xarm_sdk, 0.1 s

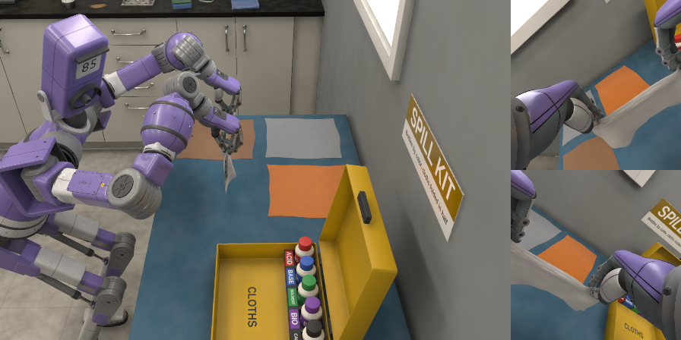R 560 -95 1032, 0 0 -100, 100 -1 0, 0, tips 15 44 123, 24 55 125, 6 55 124, -10 43 56. L 561 88 1032, 0 1 -100, -100 0 0, 0, tips 14 -47 121, 23 -53 126, 3 -47 123, -12 -47 122. Base. Camera 623 -1212 1838, 1 78 -62, 100 -2 0
right.set_servo_cartesian([560.4, -95.2, 1032.3, -179.8, 0.0, 89.5])
right.set_gripper_position(0)
right.move_thumb(14.7, 43.5, 122.6)
right.move_index(24.1, 55.0, 125.0)
right.move_middle(6.2, 55.5, 124.4)
right.move_ring(-9.9, 43.0, 56.0)
left.set_servo_cartesian([560.5, 88.2, 1031.7, -179.8, 0.3, -90.2])
left.set_gripper_position(0)
left.move_thumb(14.3, -47.4, 121.1)
left.move_index(22.9, -52.6, 126.4)
left.move_middle(3.3, -46.6, 123.1)
left.move_ring(-12.4, -47.2, 122.0)
base.move(0.0, 0.0, 0.0)

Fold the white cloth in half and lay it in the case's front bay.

right.set_servo_cartesian([560.4, -95.3, 1032.4, -179.8, 0.0, 89.5])
right.set_gripper_position(3)
right.move_thumb(16.9, 59.9, 115.6)
right.move_index(21.7, 45.6, 121.1)
right.move_middle(5.6, 47.3, 120.3)
right.move_ring(-9.9, 43.1, 55.9)
left.set_servo_cartesian([560.6, 88.4, 1031.7, -179.8, 0.3, -90.1])
left.move_thumb(19.5, -71.8, 107.3)
left.move_index(18.0, -27.4, 113.9)
left.move_middle(4.5, -41.0, 120.0)
left.move_ring(-12.4, -47.8, 122.0)
base.move(0.0, -2.2, 0.0)
